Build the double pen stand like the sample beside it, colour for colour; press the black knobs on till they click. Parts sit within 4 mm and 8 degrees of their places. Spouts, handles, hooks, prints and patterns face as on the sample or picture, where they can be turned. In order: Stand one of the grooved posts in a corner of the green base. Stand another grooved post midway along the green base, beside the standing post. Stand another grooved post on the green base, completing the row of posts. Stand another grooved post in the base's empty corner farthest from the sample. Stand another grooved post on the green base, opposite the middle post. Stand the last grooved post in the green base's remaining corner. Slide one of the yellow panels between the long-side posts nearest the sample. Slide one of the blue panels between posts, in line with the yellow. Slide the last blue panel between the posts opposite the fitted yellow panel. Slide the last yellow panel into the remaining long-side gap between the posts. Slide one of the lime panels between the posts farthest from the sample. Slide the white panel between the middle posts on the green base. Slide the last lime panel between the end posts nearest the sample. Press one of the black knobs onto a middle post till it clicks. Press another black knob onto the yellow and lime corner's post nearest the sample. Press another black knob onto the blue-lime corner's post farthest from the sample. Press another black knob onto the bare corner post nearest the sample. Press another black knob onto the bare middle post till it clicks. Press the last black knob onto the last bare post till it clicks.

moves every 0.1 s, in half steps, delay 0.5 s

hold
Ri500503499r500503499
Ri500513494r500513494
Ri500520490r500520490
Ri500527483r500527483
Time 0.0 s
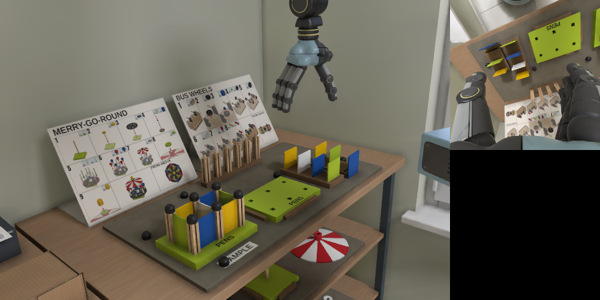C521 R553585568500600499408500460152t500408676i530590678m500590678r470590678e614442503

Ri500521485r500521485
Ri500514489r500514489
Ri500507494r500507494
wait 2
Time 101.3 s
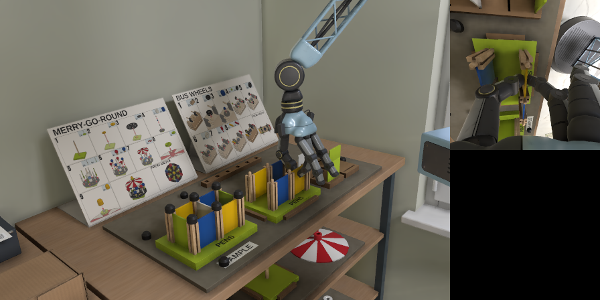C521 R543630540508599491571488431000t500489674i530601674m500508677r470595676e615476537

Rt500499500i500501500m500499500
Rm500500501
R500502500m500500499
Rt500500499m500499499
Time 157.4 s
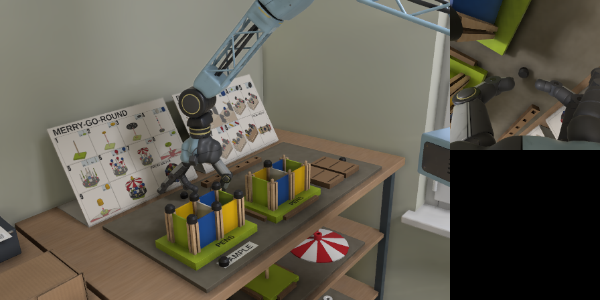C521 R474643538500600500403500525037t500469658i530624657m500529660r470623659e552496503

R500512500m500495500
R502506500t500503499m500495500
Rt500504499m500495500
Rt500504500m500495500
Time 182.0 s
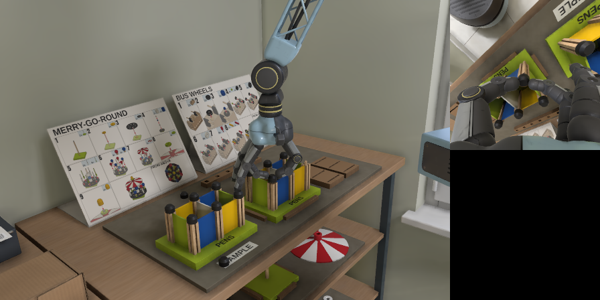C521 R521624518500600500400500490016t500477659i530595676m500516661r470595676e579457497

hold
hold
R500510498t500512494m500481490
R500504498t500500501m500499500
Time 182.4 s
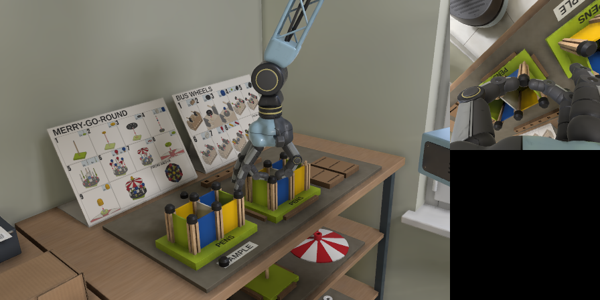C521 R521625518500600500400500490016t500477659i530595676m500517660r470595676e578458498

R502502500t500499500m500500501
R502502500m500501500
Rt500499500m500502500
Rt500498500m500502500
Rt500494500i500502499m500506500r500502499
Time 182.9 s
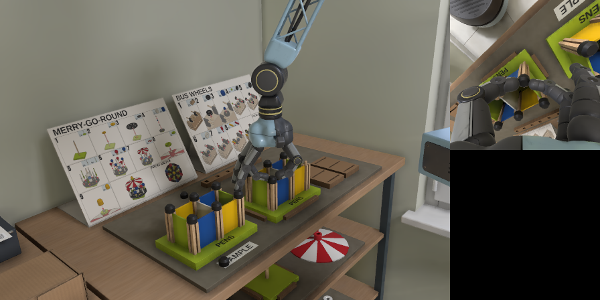C521 R521626518500600500400500490017t500477658i530595676m500517660r470595676e578458498

R500498500t500490500i500515491m500510500r500516492
R500484500t500493500i500520488m500509500r500520489
R500470500t500497500i500519487r500516490
R500466498i500514490r500511492
R496472493500496500500t500501500i500510492r500510492
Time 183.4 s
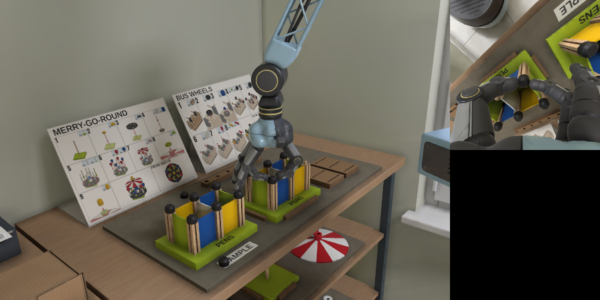C521 R521626518500600500400500490020t500475658i530595676m500519660r470595676e578458498

R483484475500490500500i500507495r500509492
R469494452500480500500i500504497
R453500427500470500500
R443502413500464500500
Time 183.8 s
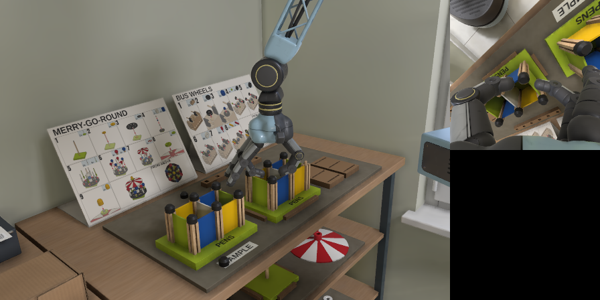C521 R521622518500600500400500490037t500468658i530615664m500528660r470614666e580456497

R439500406500462500500r500501499
R439500406500460500500
R439500404500460500500
R441504406500460500500
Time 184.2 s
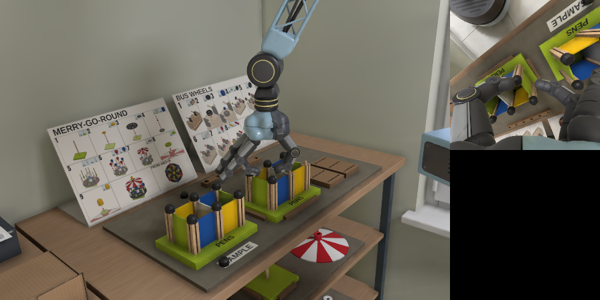C521 R517619511500600500402500480036t500469658i530625657m500528660r470623658e580454494

R439516406500462500500
R443534413500464500500
R450560424500468500500
R461580436499474502500
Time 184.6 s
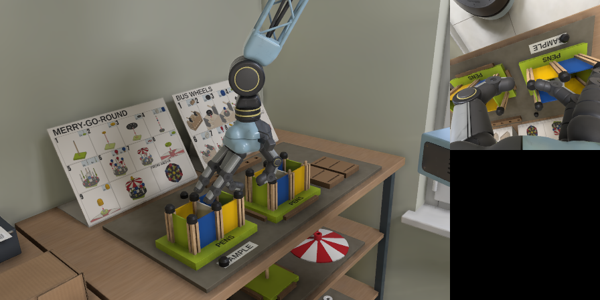C521 R504619492500600500411500454036t500469658i530625657m500528660r470624657e573456488

R472586454499482502500
R481576472500488502500
R490554486500492502500
R497530495
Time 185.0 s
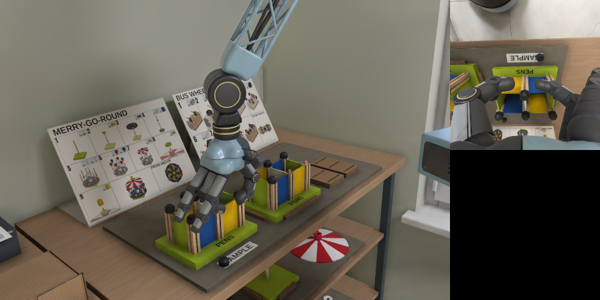C521 R493622476501600500425501434036t500469658i530625657m500528660r470624657e563461481

R500512500
R502504500
hold
hold
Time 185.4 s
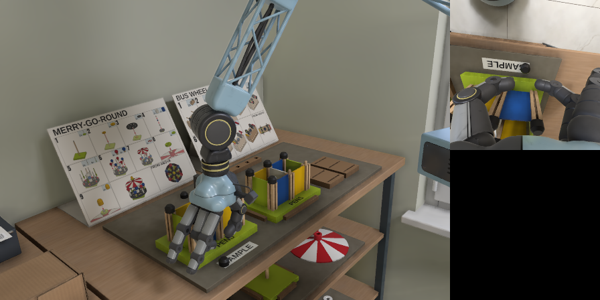C521 R487640465501600500436501423036t500469658i530625657m500528660r470624657e551474478

hold
hold
R506502499t500502500m500498500
R509506496t500505500m500495500
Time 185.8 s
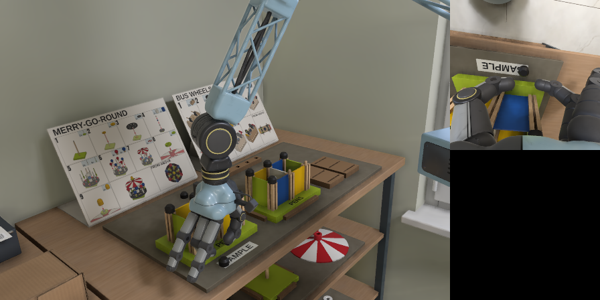C521 R486643464500600500437500423036t500469658i530625657m500528660r470624657e548477477

R509514496m500495500
R503524497t500504500m500495500
R500530500t500503500m500495500
R500530502t500503500m500495500
R502522501t500503500m500495500
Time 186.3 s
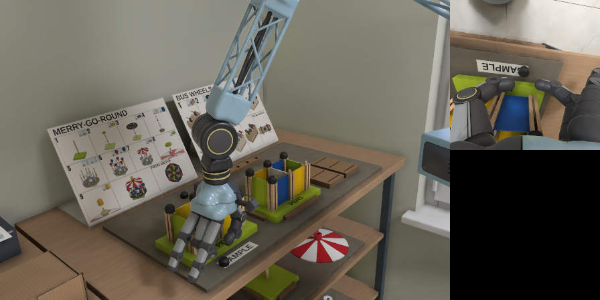C521 R487643464500600500437500423036t500469658i530625657m500528660r470624657e548477477

R500514500500500500500t500504500m500495500
Rt500504500m500495500
Rt500501499m500495500
R502502500t500507495i500498501m500488493r500498502
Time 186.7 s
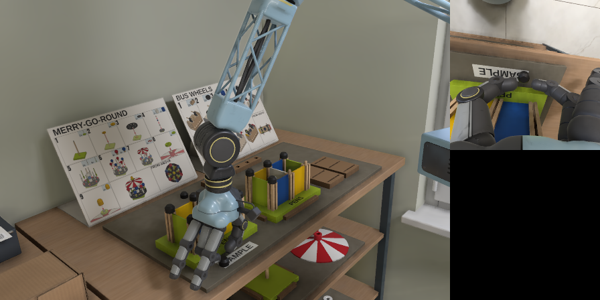C521 R488648464500600500436500423023t500475658i530625657m500521660r470624657e546479476

Rt500515490i500495504m500476484r500496504
Rt500522486i500493506m500468476r500493506
Ri500492506r500492506
R502498500t500523485i500492506m500466475r500492506
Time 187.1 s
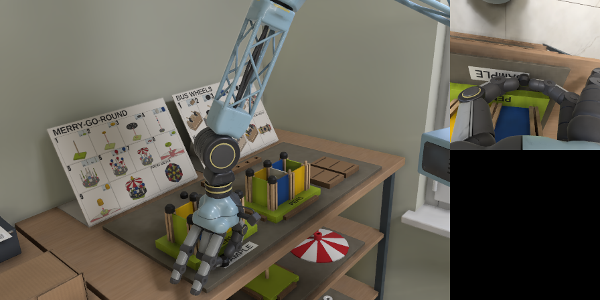C521 R488651464500600500436500423017t500477659i530625657m500517661r470624657e545482476

R502486500i500492506r500492506
R502466501t500524485i500492505r500492505
R506434509500498500500i500492505m500467476r500492505
R513412519500496500500i500492505r500492505
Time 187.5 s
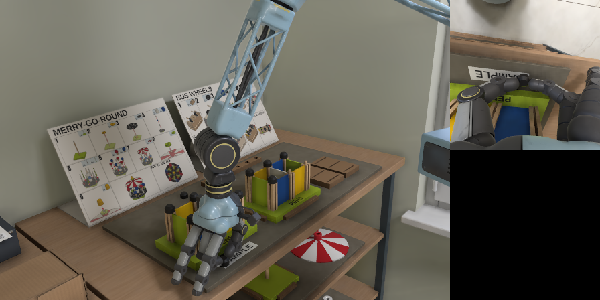C521 R488651464500600500436500423017t500477659i530619662m500517660r470619661e545482476

R525406535500492500500t500524484i500492505r500492505
R535410549500490498500i500493504r500492504
R544420561500488498500i500496502r500492504e575444553
R548430568500486498500e578452555
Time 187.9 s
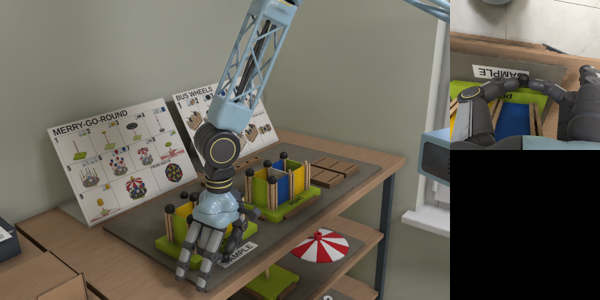C521 R488648464500600500436500423016t500476659i530610668m500516660r470611668e546479476

R555448577500484498500i500498500r500496502e573462554
R560466582500482498500e569472553
R561484588500482500500i500497501e561482555
R564496589500480500500e557490554
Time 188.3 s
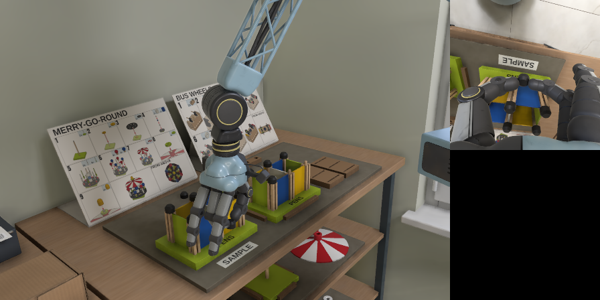C521 R493628472500600501441500419016t500477660i530600675m500516660r470600674e558466481

R564500589500480498500e555496554
R566502589500482498500e556498552
R564500589500482498500
R563500587500480500500
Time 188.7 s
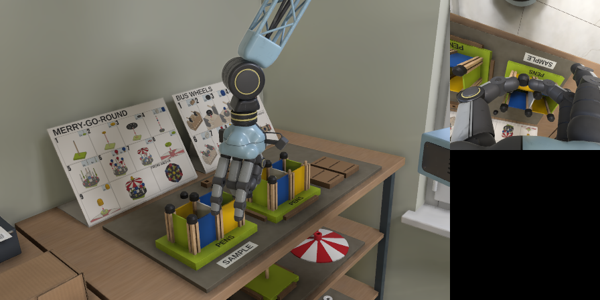C521 R503618485500600500450500413016t500477660i530597675m500516660r470595676e574457492

R561500586500482500500
R560500582500484500500
R551500572501484498500
R544500559501486498500
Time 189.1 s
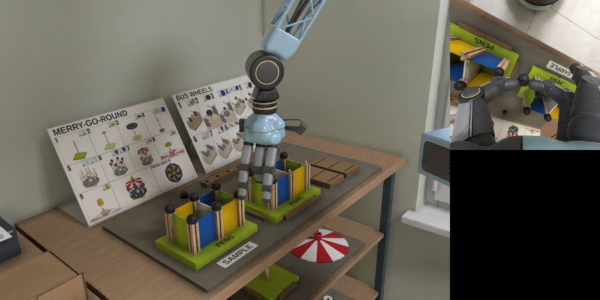C521 R516618504500600500463500407016t500477660i530595676m500516660r470595676e586456503

R529500542500492500500
R521500528500496500500
R512502514
R503506503502498500500
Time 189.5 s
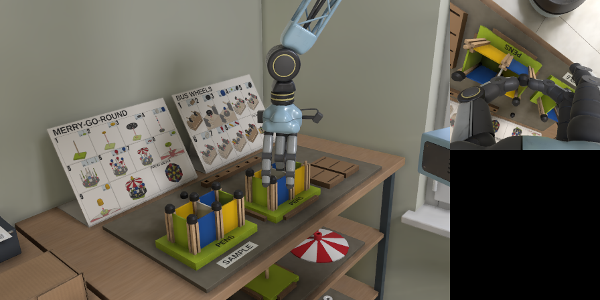C521 R531618523500600500477500403016t500477660i530595676m500516660r470595676e599456513

R500508500
R500508500
hold
R500502500
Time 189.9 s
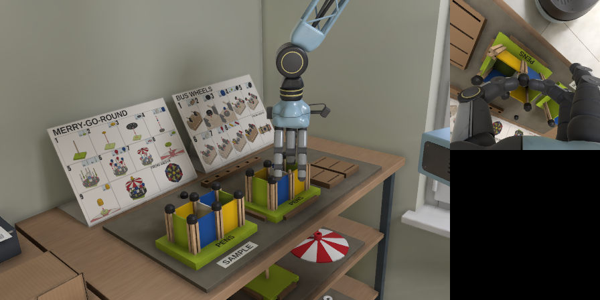C521 R536618531500600500483500402016t500477660i530595676m500516660r470595676e606457517

R500502500
hold
hold
hold
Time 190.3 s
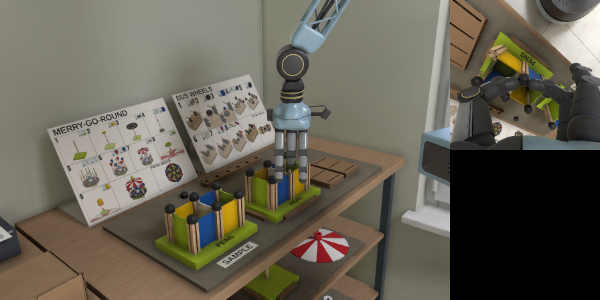C521 R537619531500600500483500401016t500477660i530595676m500516660r470595676e605457518

hold
R497508503
R491516504
R493520504
R496516501
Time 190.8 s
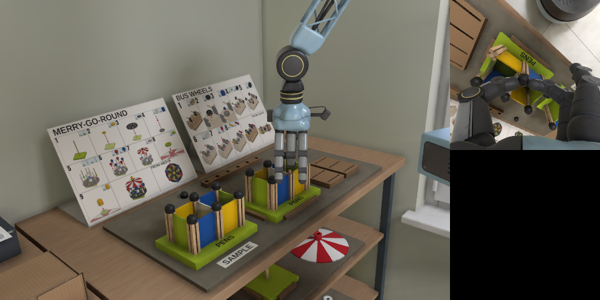C521 R537620531500600500483500401016t500477660i530595676m500516660r470595676e605458518

R500512500
R500508500
R500506502
Rt500524483i500499500m500467477
hold
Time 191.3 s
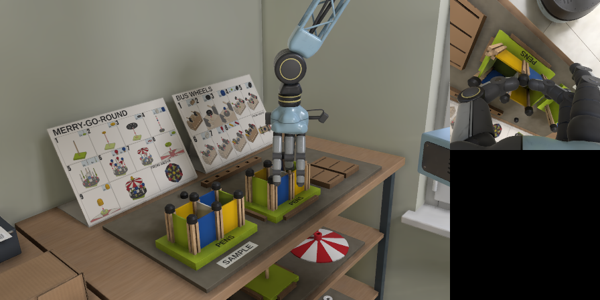C521 R535622532500600500483500401016t500477660i530595676m500516660r470595676e603460519

hold
R502506500
R502514500
R500518500
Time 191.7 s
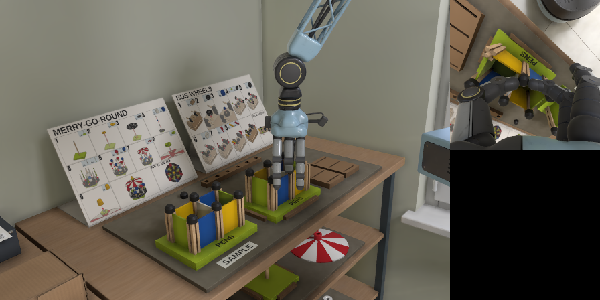C521 R535624532500600500483500401016t500477660i530595676m500516660r470595676e602461520

R500522500498500500500
Rt500523485m500466475
R502520500
hold
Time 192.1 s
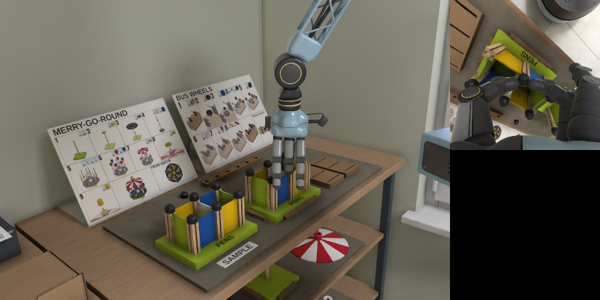C521 R535625532500600501483501401016t500477659i530594676m500516661r470595676e601461520

hold
R502510500t500518490m500472483
R502504500t500506497m500489496
R500502500t500499500m500499500
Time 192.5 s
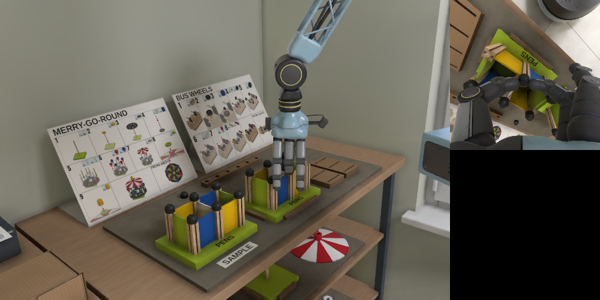C521 R535625532500600500483500401017t500477658i530594676m500517660r470595676e601462520

Rm500501500
Rt500499500
Rt500499500m500502500
Rt500496500i500502499m500504501r500502499
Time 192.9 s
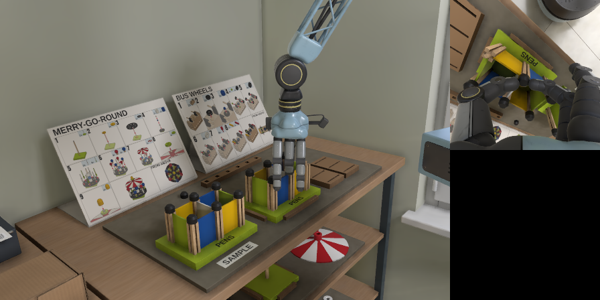C521 R535625532500600500483500401017t500477658i530594676m500517660r470595676e601462520

R500498500t500493500i500511494m500510501r500511494
R500486500t500492500i500517491m500511500r500519489
R498470500t500495500i500521487r500520488
R488460503t500499499m500503499r500517488
R473458507i500510493r500511492
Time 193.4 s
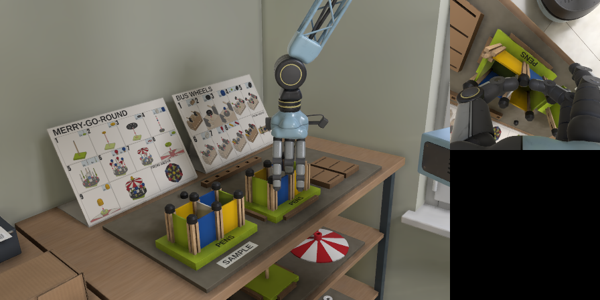C521 R535626532500600500483500401019t500476658i530594676m500518660r470595676e602462520

R442472515i500506496r500507494
R417488521i500505496r500504497
R397500524t500500501i500504496
R391500527r500501499
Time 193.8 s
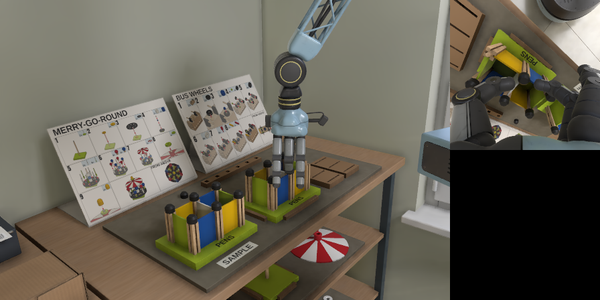C521 R535623532500600500484500401036t500469658i530610667m500528660r470612667e603460520

R391500527i500503498
R389500528i500501500
R389502528
R389500528502500501500i500499501
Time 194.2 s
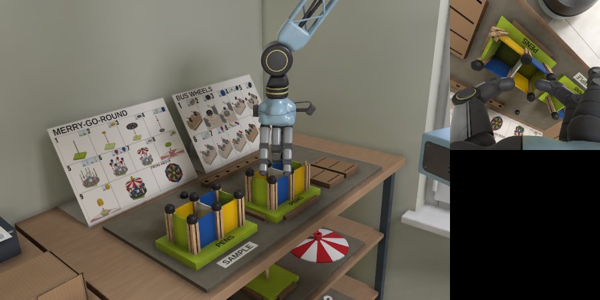C521 R525617535500600500483500401036t500469657i530621660m500529660r470623658e601462520

R389500526
R391506526
R395524525
R401544525
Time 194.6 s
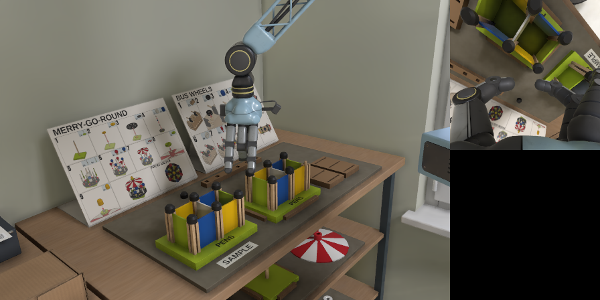C521 R505617540500600499483499401036t500469658i530625656m500529660r470624657e589473523

R415568522
R430584518
R450590515
R466582511
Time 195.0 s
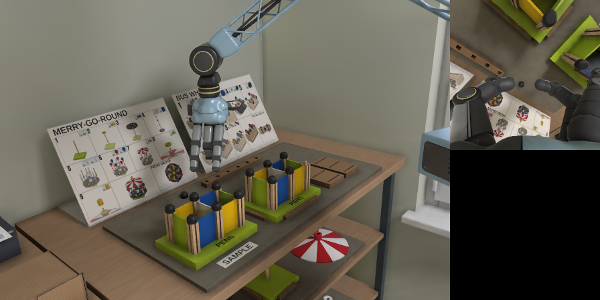C521 R482617546501600499483499401036t500469658i530624657m500529660r470624657e575488522

R483560504
R492534502
R498514500
hold
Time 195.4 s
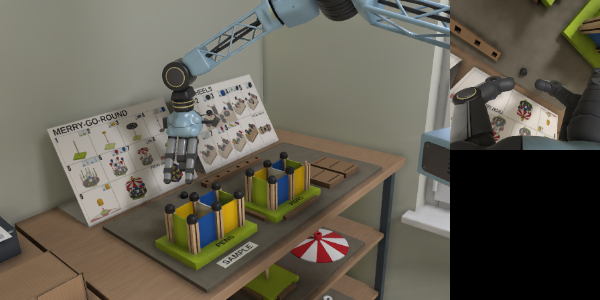C521 R461630551501600499483499401036t500469658i530624657m500528660r470624657e560510520

hold
hold
hold
hold
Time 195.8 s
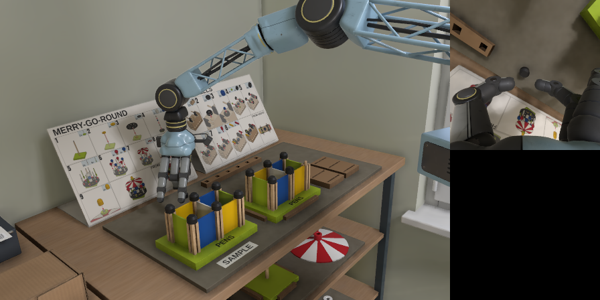C521 R456642552501600499483499401036t500469658i530624657m500528660r470624657e555523518

R502514500t500502500m500499500
R504528499t500505500m500495500
R504536499
R502532500t500504500m500495500
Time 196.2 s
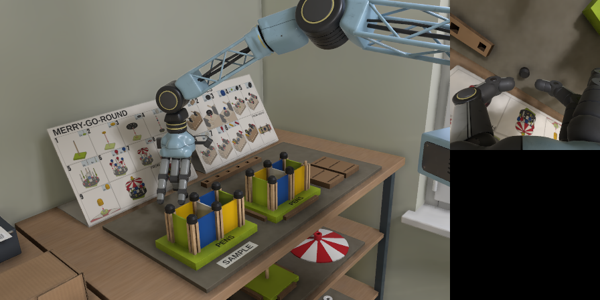C521 R456643552500600500483500401036t500469658i530624657m500528660r470624657e555523518

R502524500t500503500m500495500
R502514500t500503500m500495500
R500504500t500503499m500495500
Rt500504499m500495500
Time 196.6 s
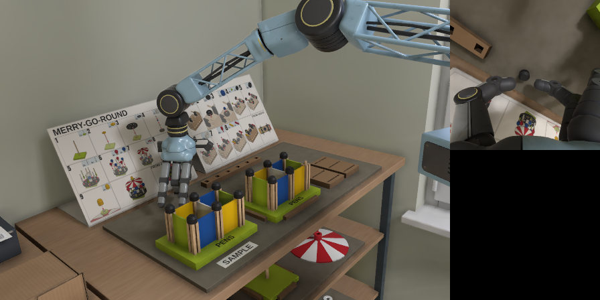C521 R457647552500600500483500401031t500472658i530624657m500526660r470624657e554525518

Rt500504500m500495501
Rt500499500m500500501
Rt500507496i500497502m500488493r500497503
Rt500512493i500494505m500480488r500493506
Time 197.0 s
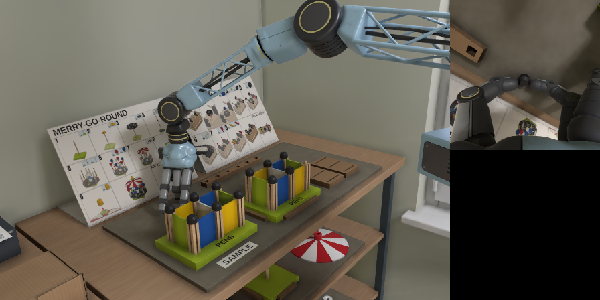C521 R457651552500600500483500401023t500475658i530624657m500521660r470624657e554528518

R500498502t500511494i500493506m500482489r500493506
R502482501t500513493i500492506m500480489r500493505
R504460501t500514492i500492506m500479488r500493505
R514428499t500515492i500493505r500493505e524440513
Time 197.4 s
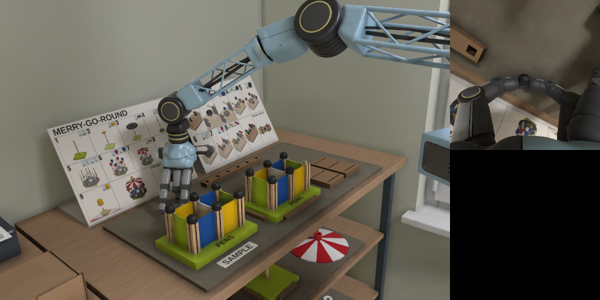C521 R457651552500600500483500401018t500477658i530624657m500517661r470624657e554528518

R529406499i500493505m500478487r500492505
R551400497
R569406497t500516490i500496502m500477486r500495503
R583416495
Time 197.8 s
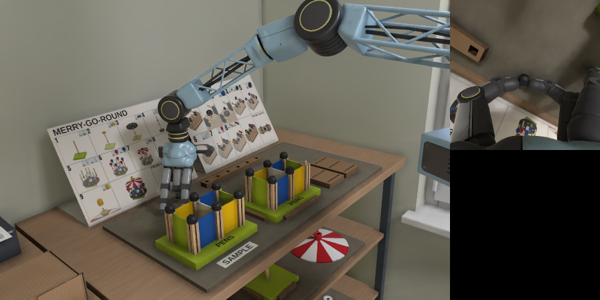C521 R457649552500600500483500401017t500477659i530615665m500517660r470616664e554527518

R592424495t500517490i500497501m500476486r500497502
R604444494t500518489i500497502m500475485r500497502
R612464494
R616484495i500497502m500474484r500497501
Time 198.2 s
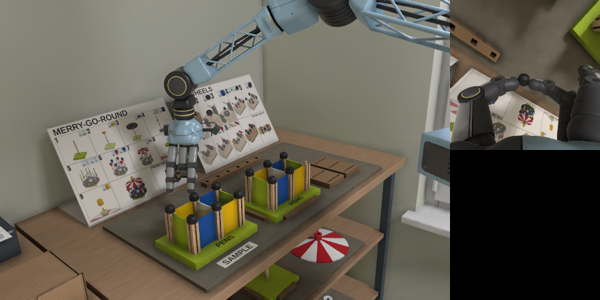C521 R464631552499600500483500401016t500477659i530608670m500516660r470607670e561510521

R618496493
R618500493t500519488i500498501m500473483r500498501
R618500493
R618500495t500520487i500498501m500472481r500498501e574454506
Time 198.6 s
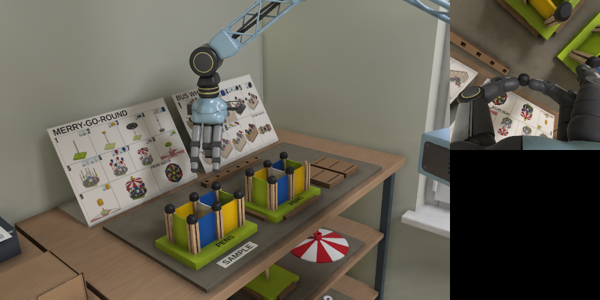C521 R481618551499600501483501401016t500477659i530605671m500516660r470604672e576488524

R618500495
R616500495t500521486i500497501m500471480r500498501
R612500492
R599500493t500522485i500498501m500470479r500498501
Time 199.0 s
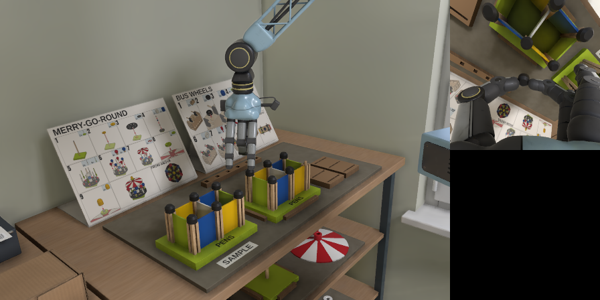C521 R508616549499600501483501401016t500477659i530602673m500516660r470601673e592473525

R585500495
R563500496t500523485i500498501m500469478r500498501
R543502497
R520510499t500523484i500498501m500468477r500498501
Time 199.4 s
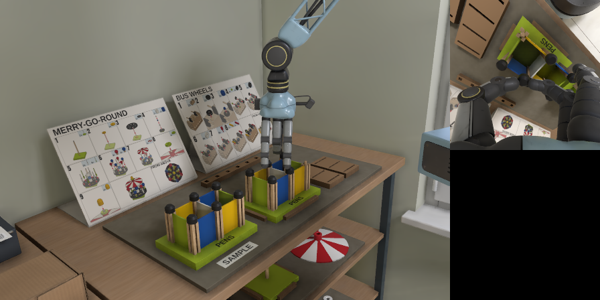C521 R532616548499600501484500401016t500477659i530599674m500516660r470599674e607463524

R508518500
R502518500
R500512500
R500506500
